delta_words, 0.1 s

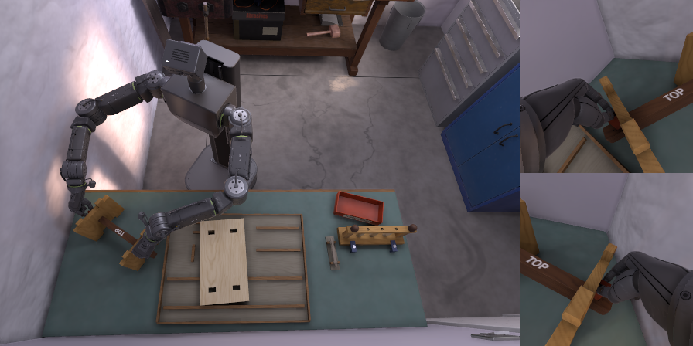R -652 1159 350, 29 94 -18, -51 0 -86, 0, tips 13 33 104, 14 48 105, 5 37 55, -8 33 49, -18 33 44. L -414 1142 206, -29 94 17, 52 1 86, 0, tips 11 -36 103, 15 -44 105, 5 -37 58, -8 -34 52, -18 -33 47. Base. Camera 1306, 4 90 43, 100 -5 0

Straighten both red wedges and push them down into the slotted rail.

R down 12 near 1 tipaway 0 open 1t503530483i507469482m500500499r500500500l500500499 L down 17 near 1 tipaway 0t506472483i505528482m500500497r500500498l501500498 B500500500
